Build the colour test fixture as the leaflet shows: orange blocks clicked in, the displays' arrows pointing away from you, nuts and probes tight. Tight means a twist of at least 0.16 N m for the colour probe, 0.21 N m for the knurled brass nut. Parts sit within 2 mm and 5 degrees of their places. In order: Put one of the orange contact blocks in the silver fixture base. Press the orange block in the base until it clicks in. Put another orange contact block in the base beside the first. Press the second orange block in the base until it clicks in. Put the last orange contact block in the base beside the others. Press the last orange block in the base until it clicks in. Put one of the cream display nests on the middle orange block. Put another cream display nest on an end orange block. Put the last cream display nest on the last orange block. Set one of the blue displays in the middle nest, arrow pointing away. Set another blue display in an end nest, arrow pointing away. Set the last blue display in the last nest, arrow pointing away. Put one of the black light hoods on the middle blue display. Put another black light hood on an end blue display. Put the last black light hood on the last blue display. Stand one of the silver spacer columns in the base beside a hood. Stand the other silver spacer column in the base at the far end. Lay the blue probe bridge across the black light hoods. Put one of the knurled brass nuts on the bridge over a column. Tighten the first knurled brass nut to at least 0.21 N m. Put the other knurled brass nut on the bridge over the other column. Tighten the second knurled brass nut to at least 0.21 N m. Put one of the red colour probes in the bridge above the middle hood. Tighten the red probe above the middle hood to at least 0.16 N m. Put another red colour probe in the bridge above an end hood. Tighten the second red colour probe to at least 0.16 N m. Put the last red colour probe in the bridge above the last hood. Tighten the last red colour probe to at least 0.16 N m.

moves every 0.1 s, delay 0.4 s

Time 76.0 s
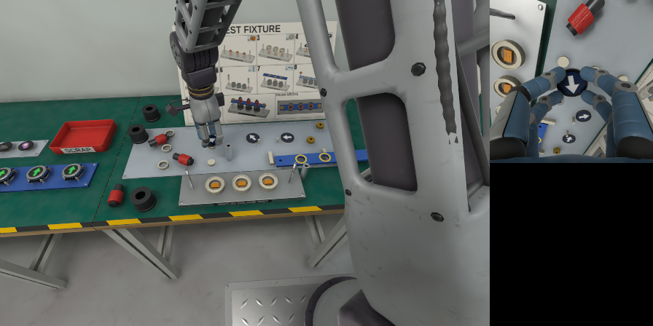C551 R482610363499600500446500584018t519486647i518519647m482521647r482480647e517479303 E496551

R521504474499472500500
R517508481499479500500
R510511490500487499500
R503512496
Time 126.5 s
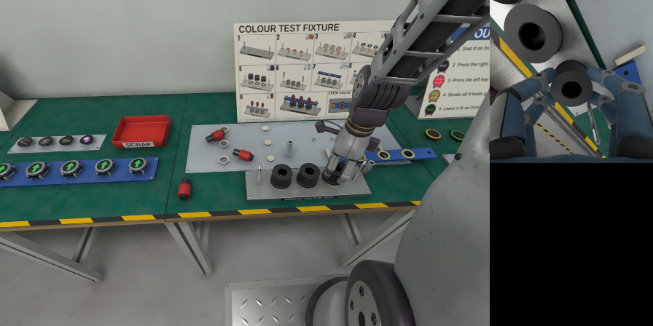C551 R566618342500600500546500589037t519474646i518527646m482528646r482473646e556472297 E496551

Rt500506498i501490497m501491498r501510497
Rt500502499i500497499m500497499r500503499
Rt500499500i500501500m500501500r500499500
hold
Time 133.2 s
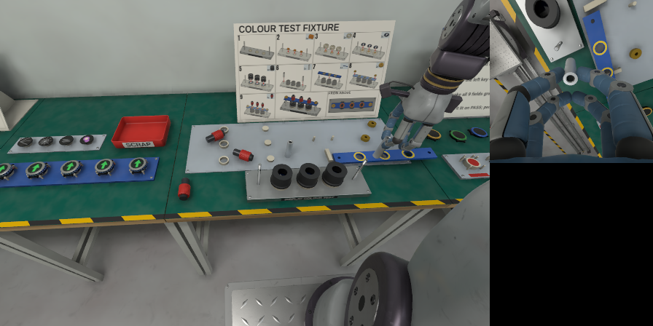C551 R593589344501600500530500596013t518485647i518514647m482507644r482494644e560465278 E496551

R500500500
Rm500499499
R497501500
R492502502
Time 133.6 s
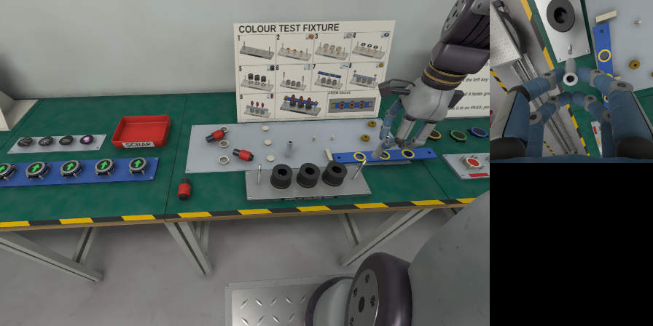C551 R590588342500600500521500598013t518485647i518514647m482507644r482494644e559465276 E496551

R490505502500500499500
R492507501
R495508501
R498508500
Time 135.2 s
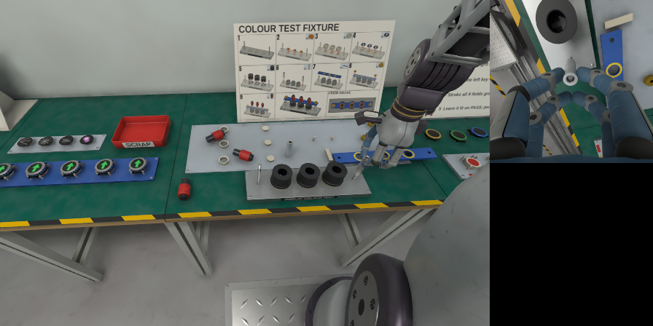C551 R586608342501600500521500598013t518485647i518514647m482508644r482494644e563470290 E496551

R500501500t500499500i500501500m500501500r500499500
hold
Rt500499500i500501499m500502500r500498500
Rt500499500m500502500r500498500
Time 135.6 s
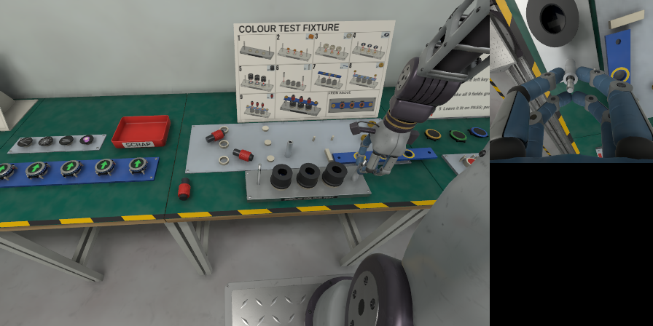C551 R586615342501600500521500598014t518485647i518514647m482508644r482493645e565472295 E496551

Rt500495499i500505499m500506500r500494500
Rt500495500i500506500m500508501r500490501
Ri500504500m500508502r500490502
Rt500500501m500506502
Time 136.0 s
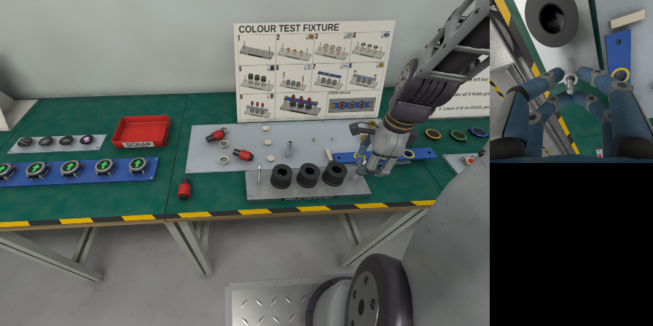C551 R586615342501600500521500598016t518483647i518515647m482509644r482493645e566472295 E496551

Rt500501500m500504501r500496501
hold
Rr500498500
Rm500501500
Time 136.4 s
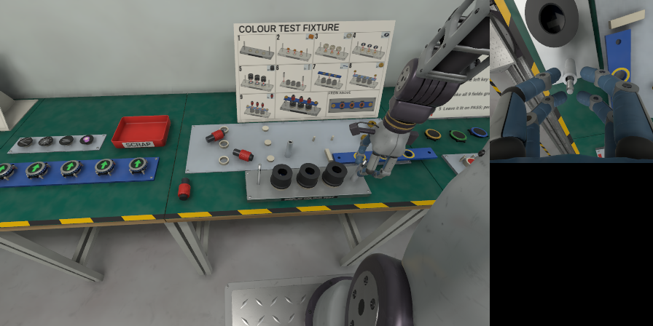C551 R586615342501600500521500598026t518479647i518520647m482516645r482484645e566472295 E496551

hold
R500496500
R500490500
R500481500
R500473500
R495469503500498500500t500499500i500501500m500501500r500499500
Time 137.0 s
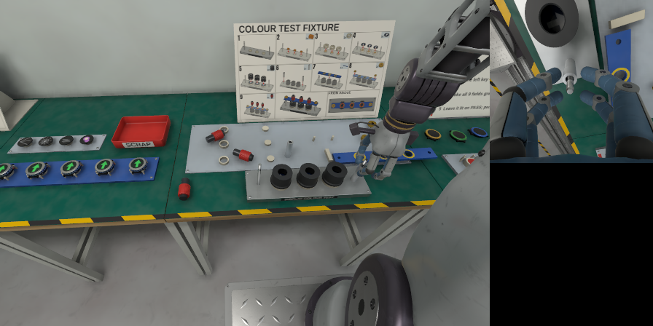C551 R586615342501600500521500598025t518480647i518520647m482520646r482480646e565472295 E496551

R487470509500496500500
R475477517500492500500t500499500
R462488526500488501500
R453497531499486501500
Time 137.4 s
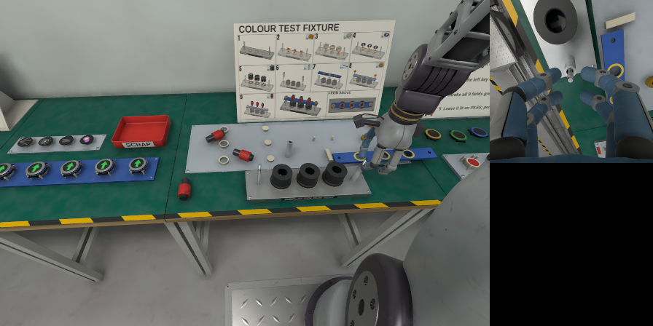C551 R586605342501600500521500598025t518480647i518520647m482520646r482479646e562468286 E496551

R450500533500485500500
R450501533500485501500
R451503533500485501500
R456512529500486501500
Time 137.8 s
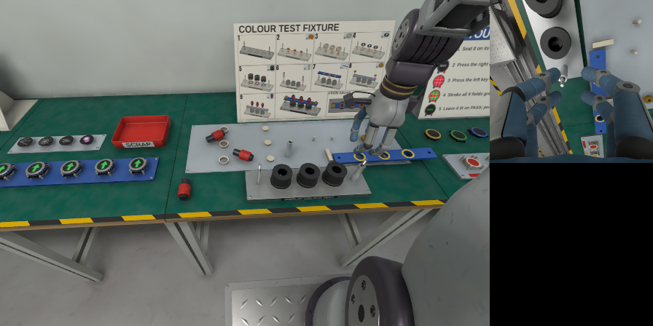C551 R576597350501600500509500600027t518479647i518521647m482521646r482479646e557467285 E496551

R465524523501489501500
R477528516501493501500
R487522509500496501500
R494513503
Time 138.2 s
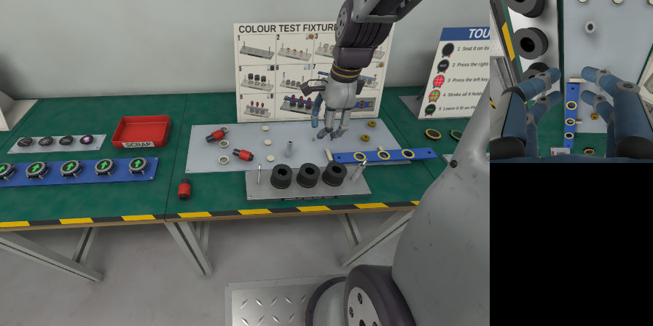C551 R552598366501600499484501599027t518479647i518521647m482521646r482479646e548472298 E496551

hold
R500501500501500500500
hold
hold
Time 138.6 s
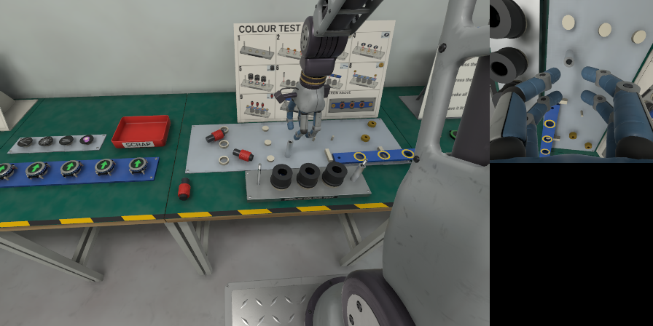C551 R544607372500600499475501597027t518479647i518521647m482521646r482479646e545476306 E496551

R500505499
R500511497
R500518497
R500520497
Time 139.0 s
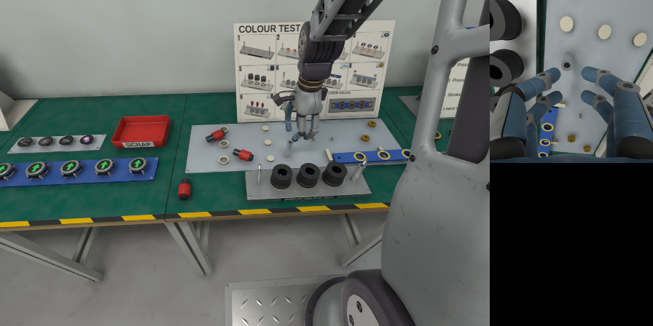C551 R543609372500600500475500597027t518479647i518521647m482521646r482479646e545477307 E496551

R500517498
R500511499
R500506500
hold
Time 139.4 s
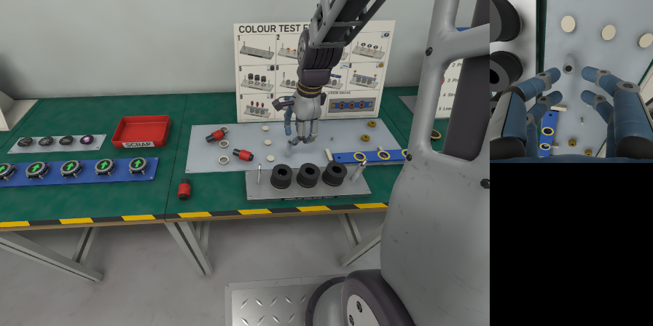C551 R543615371500600500475500597027t518479647i518521647m482521646r482479646e545479311 E496551

hold
Rt500502500i500497500m500499500r500501500
Rt500505500i500494500m500495500r500505500
Rt500505500m500492500r500508500
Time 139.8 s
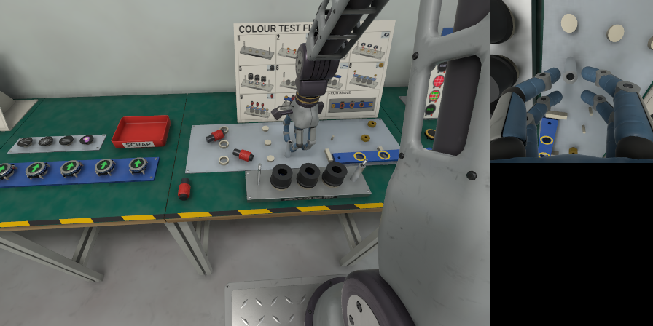C551 R543619371500600500475500597027t518479647i518521647m482521646r482479646e545480313 E496551

Rt500505500i500494500m500495500r500506500
Rt500505500i500494500m500495500r500505500
Rt500503500m500496500r500504500
Rt500504498i500493497m500494498r500505498
Rt500508496i500487494m500490495r500510495
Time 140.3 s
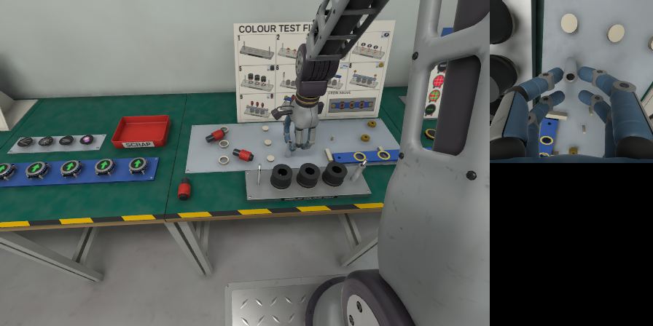C551 R543619371500600500475500597016t518484647i518516647m482515646r482485646e545480313 E496551

Rt500512494i500483491m500486493r500514493
Ri500484493m500490495r500511495
R500499500t500512495i500484493m500492497
R500494500r500508497
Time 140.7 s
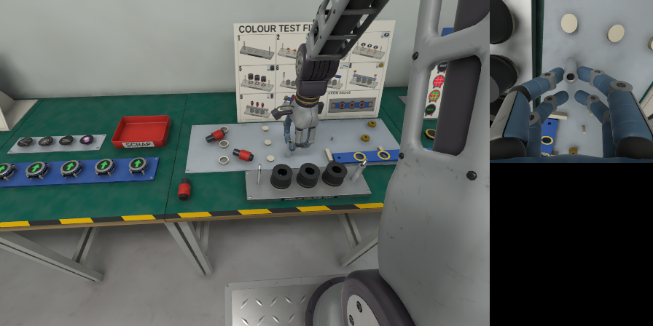C551 R543619371500600500475500597013t518485647i518514647m482511646r482489646e545480313 E496551

R499488499500499500500
R495481496500494500500
R489477491500488500500
R482476485500480500500
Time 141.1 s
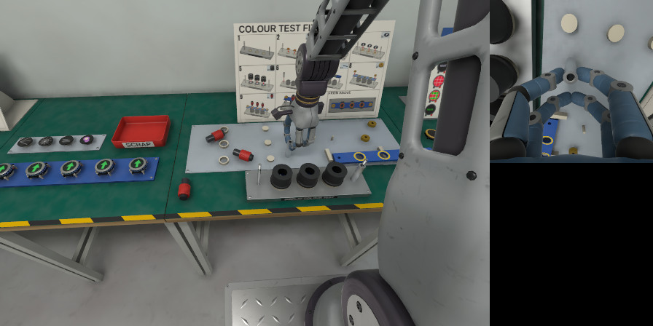C551 R543618371500600500475500597012t518486646i518513646m482506643r482494643e545480313 E496551

R476477480500473500500
R470475475499467500500
R467472472499463500500
R467472472500463500500
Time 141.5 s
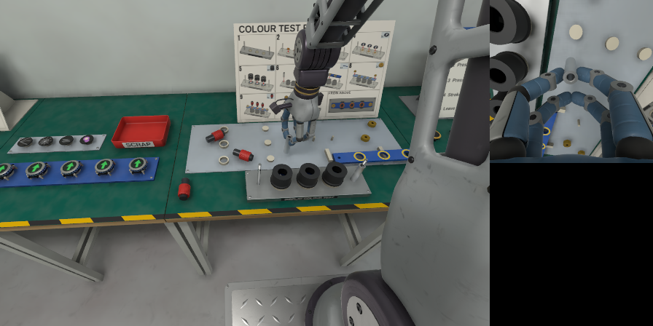C551 R540610368500600500462500593012t518486646i518513646m482506643r482494643e544476307 E496551

R469474474500465501500
R474479478499471501500
R480483483499478500500
R487489489499485500500
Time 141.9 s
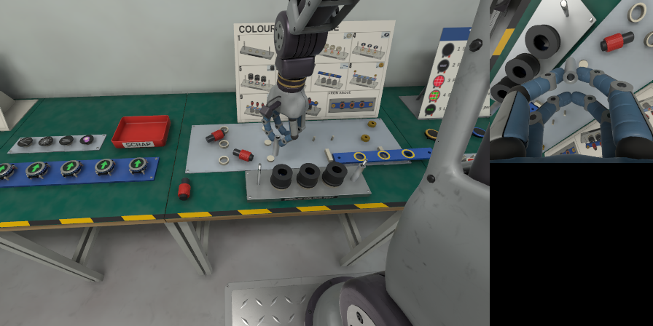C551 R526598357500600500422500562012t518486646i518513646m482506643r482494643e540470293 E496551

R492493494499491500500
R496497498500496500500
hold
hold
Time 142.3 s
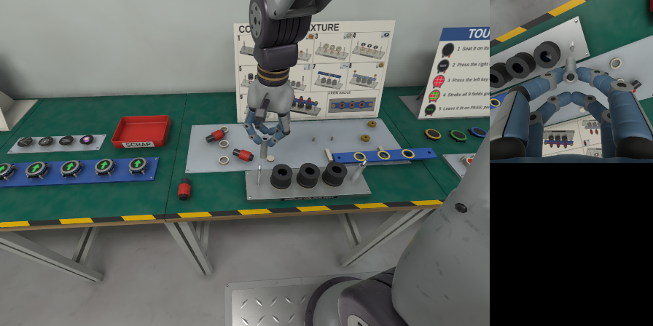C551 R516590348500600500404500527012t518486646i518513646m482506643r482494643e539466281 E496551

hold
hold
hold
R501500500
hold
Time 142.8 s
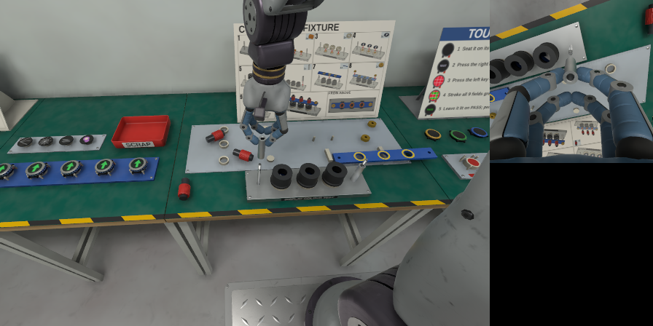C551 R514589348500600500402500521012t518486646i518513646m482506643r482494643e539465278 E496551

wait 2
R499502496499500501500
R498505492
R499508493
R499509496
R500509499
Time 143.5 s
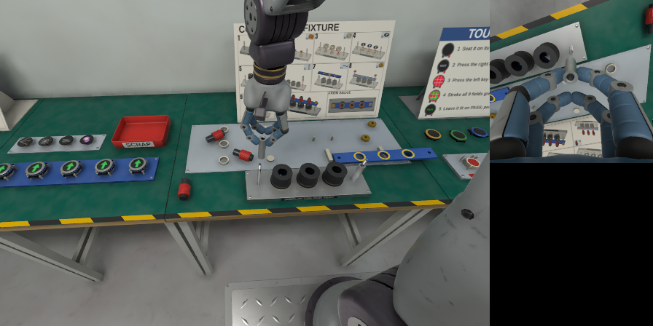C551 R515589348500600500402500521012t518486646i518513646m482506643r482494643e539465278 E496551

R500509499
R500512500
R500516500
R500521501
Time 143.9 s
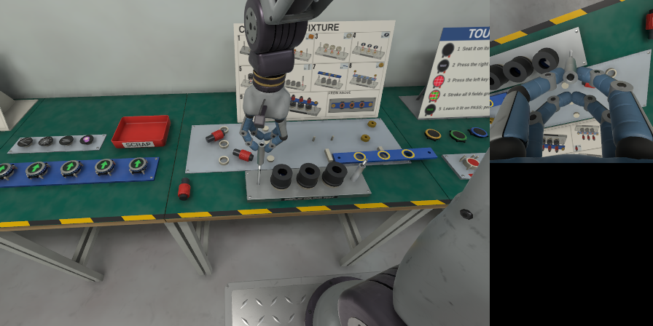C551 R514592345499600499402500521012t518486646i518513646m482506643r482494643e538465279 E496551

R500523500
R500524500
R500524500
R500524500
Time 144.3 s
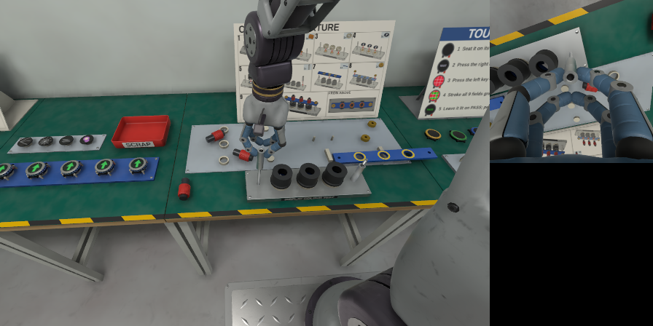C551 R514597345499600499402500521012t518486646i518513646m482506643r482494643e537467283 E496551

R500521500
R500516500
R500511499t500509496i500488495m500494497r500506497
R500506499t500503499i500496499m500498499r500502499
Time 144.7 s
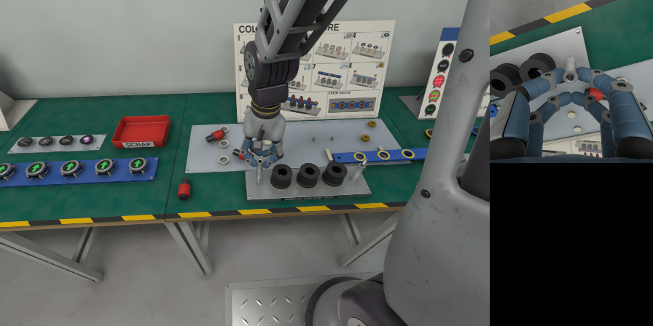C551 R514608345499600499402500521012t518486646i518513646m482506643r482494643e534470291 E496551

R500502500t500499500i500501500m500501500r500499500
hold
Rt500499500m500501500r500499500
Rt500499500i500501500m500501500r500499500
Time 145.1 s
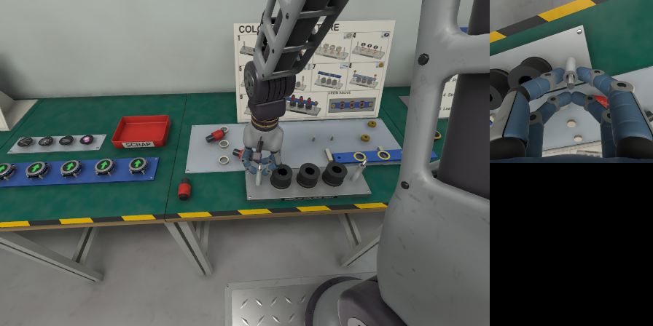C551 R514615345499600499402500521012t518486646i518513646m482506643r482494643e532473297 E496551

Rt500497500i500503500m500503500r500497500
Rt500495500i500506500m500508501r500492501
Ri500505500m500510502r500490502
Rt500498500i500503500m500509502r500491502
Rm500506502r500494502
hold
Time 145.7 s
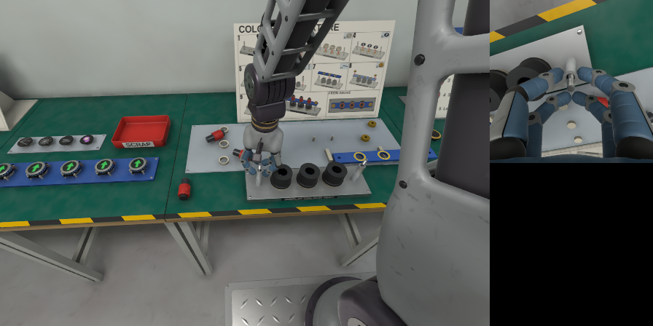C551 R514616345499600499402499521019t518482646i518516647m482509644r482491644e531473297 E496551

Rm500502501r500498501
hold
hold
R500494500
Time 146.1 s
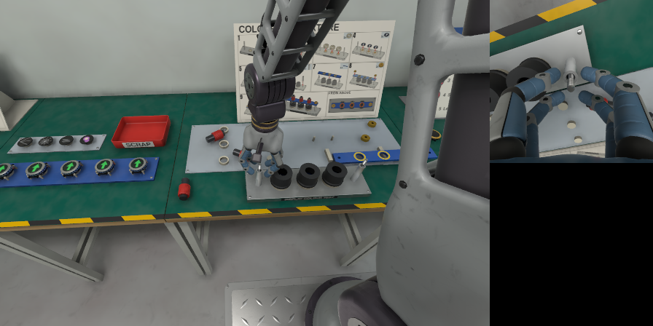C551 R514616345499600499402500521026t518479646i518520647m482518646r482482646e531473297 E496551

R500486500
R500478500
R502473501t500499500i500502500m500503500r500497500
R508470502500503500500t500495500i500506500m500506500r500494500
R516471504500507500500t500492500i500509500m500509500r500491500
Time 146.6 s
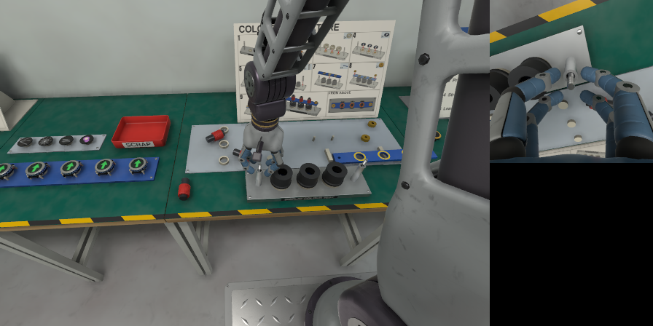C551 R514613345499600499402499521026t518479646i518520647m482520647r482480647e532471295 E496551

R532480507500514499500t500491500i500509500m500509500r500491500
R548492511501520499500
R555498513501523500500
R555499513501524500500
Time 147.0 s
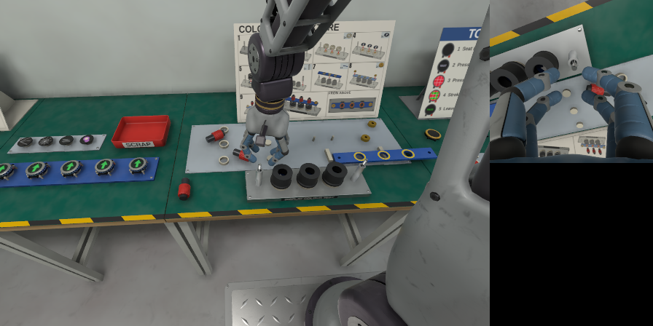C551 R516602345499600499403499524031t518476646i518523647m482523647r482477647e536468287 E496551

R555500514502523499500i500501500r500499500
R555501514502523498500
R556501513501524498500
R556500514501524498500
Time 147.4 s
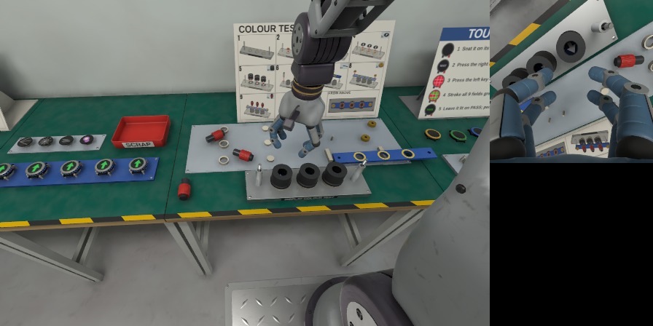C551 R537598350499600501415499552046t518469646i518531647m482531647r482469647e543466284 E496551

R555500514501523498500
R555501514501523498500
R555503513501524498500
R554508513502523498500
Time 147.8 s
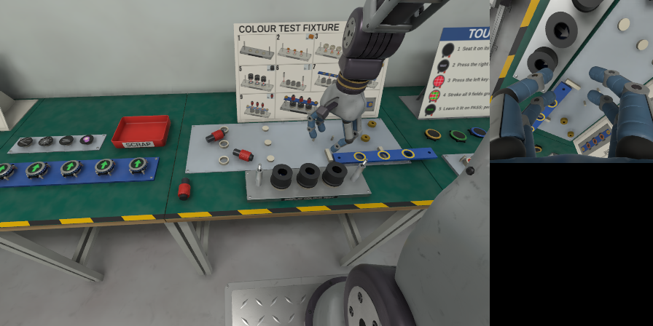C551 R561598355501600503438498579047t518469646i518531647m482531647r482469647e551467287 E496551

R549519513501521498500
R543531511501518498500
R533537509501514498500
R523536506501510499500
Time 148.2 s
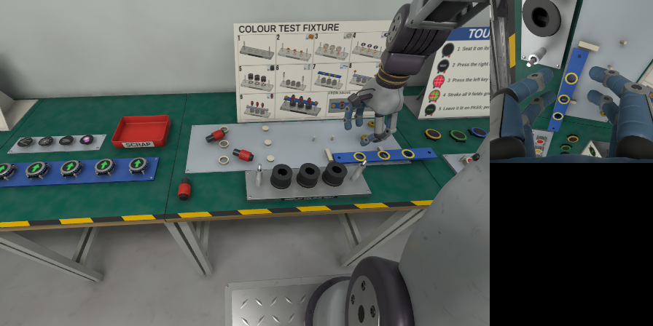C551 R585599361504600503470498595047t518469646i518531647m482531647r482469647e560470293 E496551

R513529504500506499500
R508518502500503499500
R503508501
hold
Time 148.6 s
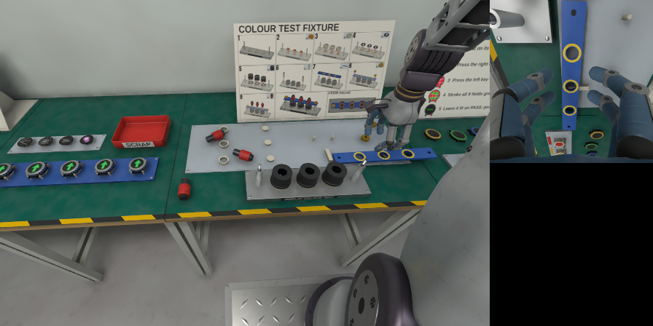C551 R602612365506600503494498600047t518469646i518531647m482531647r482469647e571478304 E496551

hold
hold
R501506500
R501512500
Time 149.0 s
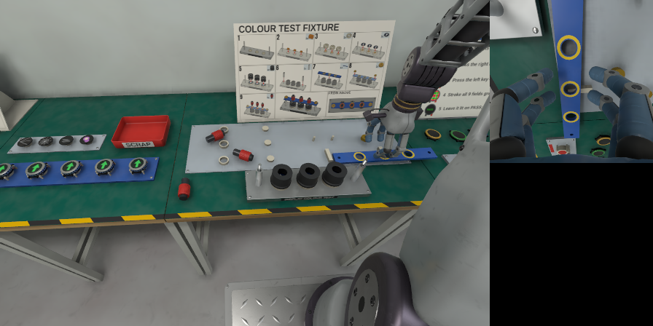C551 R606619365507600503498498600047t518469646i518531647m482531647r482469647e575482310 E496551

R501518499500501500500
R502520499
R502517500
R501511501
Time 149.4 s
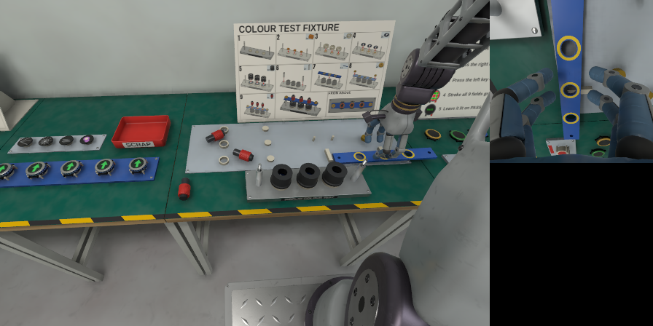C551 R606620365507600503498498600047t518469646i518531647m482531647r482469647e575483310 E496551

R500505500
hold
hold
hold
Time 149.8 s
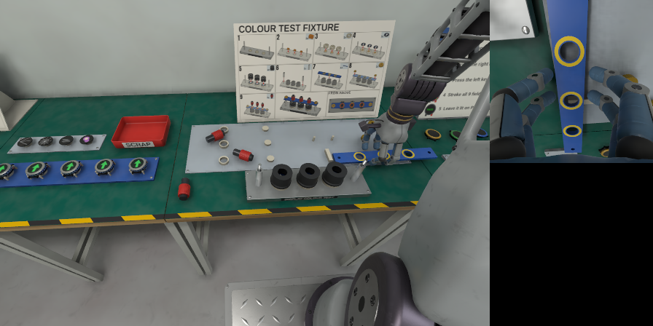C551 R606628365507600503499498600047t518469646i518531647m482531647r482469647e577487315 E496551

Rt500501500i500498500m500498500r500502500
Rt500505500i500495500m500495500r500505500
Ri500495500r500505500
Rt500505500i500495500m500495500r500505500
Rt500499500i500495500m500495500r500505500
Rt500501500i500499500m500499500r500502500
Rt500513496i500481494m500481494r500519494
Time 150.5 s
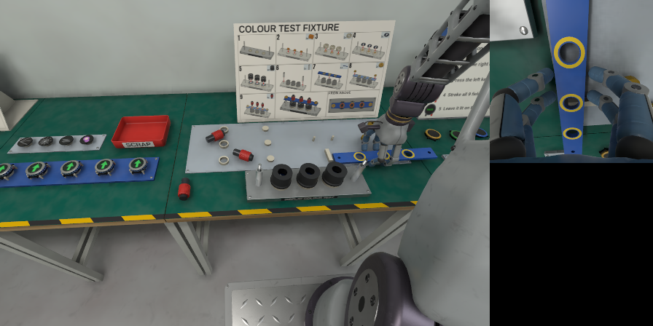C551 R606628365507600503499497600044t518470646i518530647m482530647r482470647e578488316 E496551

Rt500527490i500465484m500465484r500536484
Rt500534484i500454474m500454474r500547473
hold
Rr500545475
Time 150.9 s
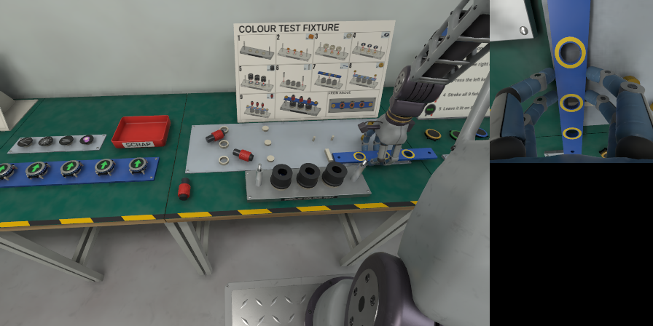C551 R606628365507600503499497600039t518472647i518526647m482526647r482473647e578487316 E496551

hold
Rt500531485r500544475
R500499500
R500493500
R498486500
R488481497
R476479493500499500500
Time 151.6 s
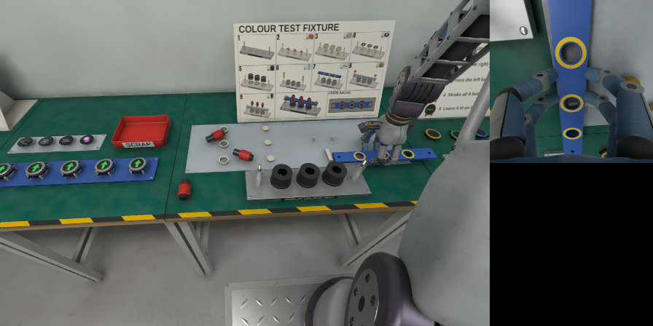C551 R606629365507600503499497600033t518476646i518525646m482525646r482475646e578488316 E496551

R463479490500499501500
R452481487499499501500
R446482486499499501500
R446482485499499502500
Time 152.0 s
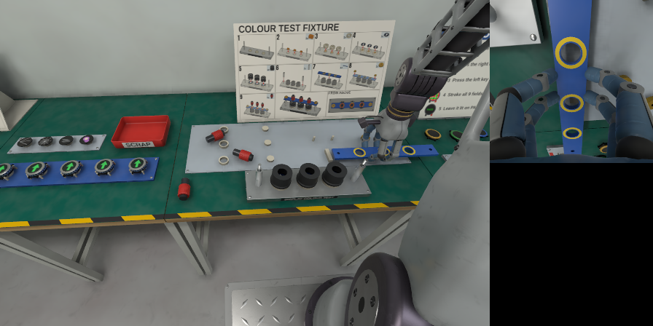C551 R601621364507600503498497600033t518476646i518525646m482525646r482475646e573482311 E496551

R446482485499499502500
R446482485499499502500
R446483486499499502500
R446483486499499502500
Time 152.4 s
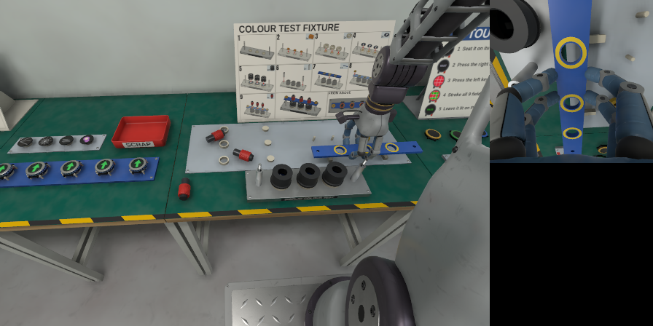C551 R579613358505600502497498600033t518476646i518525646m482525646r482476646e561475302 E496551

R450484487499499502500
R457485488499499502500
R469489492
R481493495
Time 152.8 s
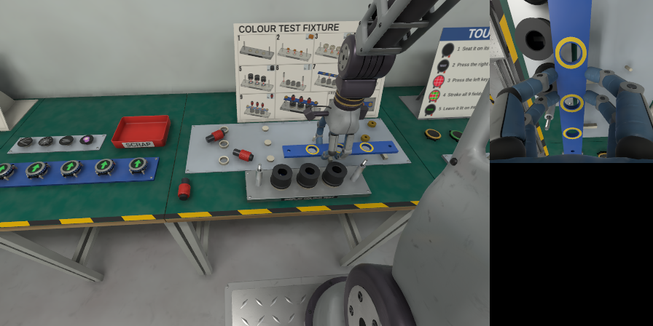C551 R558607353503600501495499600033t518476646i518525646m482525646r482476646e552470295 E496551

R491497498
hold
hold
hold
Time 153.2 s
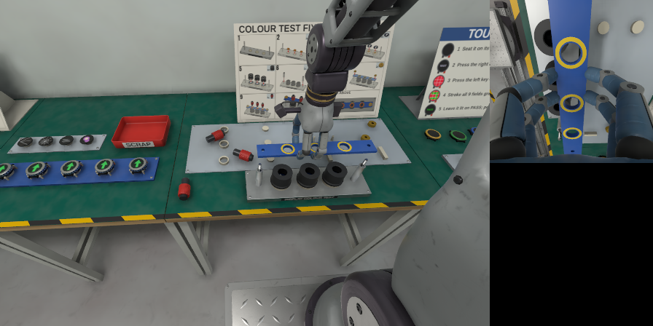C551 R541601349502600501494500600033t518476646i518525646m482525646r482476646e545467286 E496551

R501500497
R501501493
R501501488
R501502484
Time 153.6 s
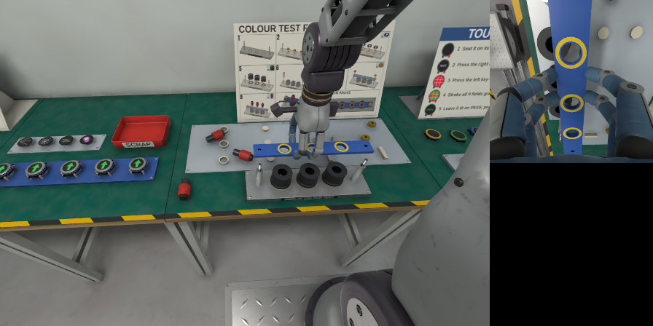C551 R540601348501600500495500600033t518476646i518525646m482525646r482476646e545467286 E496551

R501504485
R501506491
R501507496
R500507499
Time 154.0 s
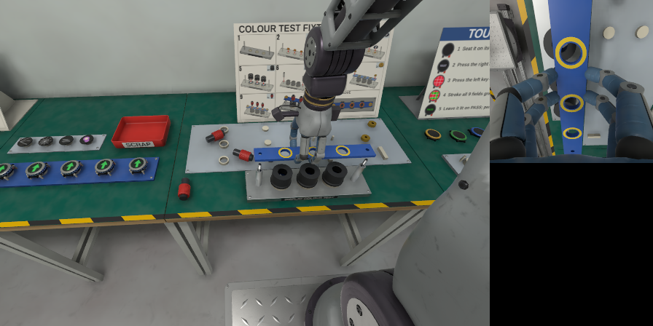C551 R540602345501600501495500600033t518476646i518525646m482525646r482476646e545466284 E496551

R500507500
R501510500
R501513500
R501515500
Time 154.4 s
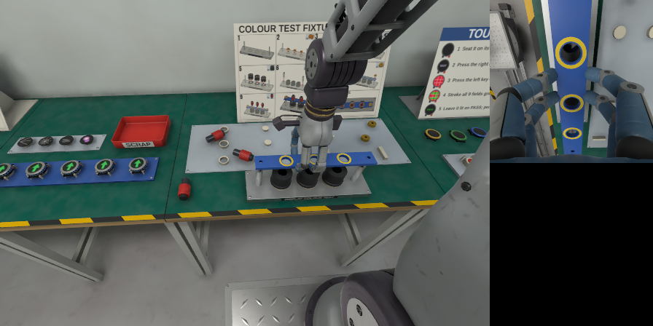C551 R541605341501600500494500600033t518476645i518525646m482525646r482476646e545466283 E496551

R501515500
R501515499
R500513499
R498504499t500518492i500478488m500474486r500527485
